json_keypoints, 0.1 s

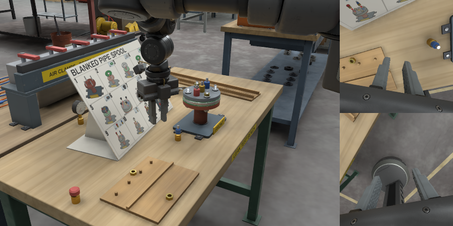R 426 -329 318, 0 0 -100, -27 -96 0, 57. L 517 329 119, 0 0 -100, -9 -100 0, 24. Base. Camera -201 807 541, 73 -53 -42, -59 -81 0
{"right": {"points": [425.6, -329.0, 437.8, 436.1, -291.6, 317.9, 415.5, -366.2, 317.8]}, "left": {"points": [516.2, 329.4, 238.8, 514.8, 307.2, 118.8, 518.6, 351.5, 118.8]}, "base": [0.0, 0.0, 0.000]}

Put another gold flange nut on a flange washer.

{"right": {"points": [425.7, -328.9, 437.7, 436.2, -291.7, 317.7, 415.6, -366.3, 317.7]}, "left": {"points": [495.2, 376.7, 218.6, 500.1, 355.0, 98.6, 491.2, 398.6, 98.6]}, "base": [0.1, 0.0, 0.000]}
